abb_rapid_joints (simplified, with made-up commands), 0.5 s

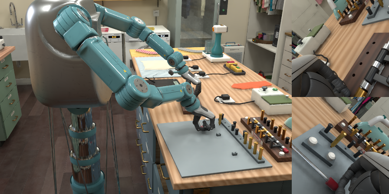R joints 42 26 -65 76 15 -56 59, 533 -163 12, 0 0 -100, 100 -4 0, 0, tips 17 41 105, 19 51 107, 7 44 67. L joints 70 32 -107 63 -114 20 -154, 574 201 34, 2 -1 -100, -90 43 -2, 0, tips 12 -43 123, 21 -50 125, 4 -51 125. Torso joints 468. Base. Camera 172 -1263 632, 9 92 -37, 99 -10 0
T_ROB_R: MoveAbsJ [41.8,25.7,-64.8,76.3,15.5,-56.2,59.3], v10, fine, tool0;
T_ROB_R: g_MoveTo 0.0;
T_ROB_R: Set_thumb [16.9,41.3,104.8];
T_ROB_R: Set_index [19.3,50.8,107.0];
T_ROB_R: Set_middle [6.5,44.0,66.8];
T_ROB_L: MoveAbsJ [70.2,31.7,-106.9,63.2,-113.9,20.1,-153.7], v10, fine, tool0;
T_ROB_L: g_MoveTo 0.0;
T_ROB_L: Set_thumb [11.9,-43.5,123.0];
T_ROB_L: Set_index [20.8,-49.7,124.8];
T_ROB_L: Set_middle [4.3,-51.3,124.7];
Set_torso [467.8];
Set_base [0.0,0.0,0.0];

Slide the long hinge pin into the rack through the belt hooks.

T_ROB_R: MoveAbsJ [40.2,25.5,-64.1,80.7,12.2,-61.5,63.8], v40, fine, tool0;
T_ROB_R: g_MoveTo 0.4;
T_ROB_R: Set_thumb [20.2,53.6,97.5];
T_ROB_R: Set_index [22.7,38.7,98.7];
T_ROB_R: Set_middle [6.6,45.0,62.9];
T_ROB_L: MoveAbsJ [68.8,30.6,-107.7,60.9,-112.0,19.1,-155.8], v30, fine, tool0;
T_ROB_L: Set_thumb [15.5,-46.6,122.4];
T_ROB_L: Set_index [20.4,-46.5,123.5];
T_ROB_L: Set_middle [4.5,-48.7,123.9];
Set_base [-0.1,0.1,0.0];
